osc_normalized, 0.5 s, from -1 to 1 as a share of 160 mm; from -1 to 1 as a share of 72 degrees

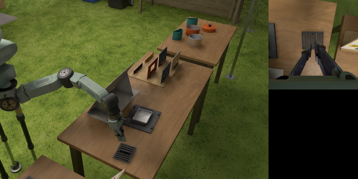R 920 29 124, 29 -2 -96, -4 -100 1, 9. Base. Camera 1259 -869 1183, -24 76 -60, 95 32 3

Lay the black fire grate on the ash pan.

[0.059, 0.013, -0.309, 0.001, 0.022, 0.000, 0.33, 0.000, 0.000, 0.000]
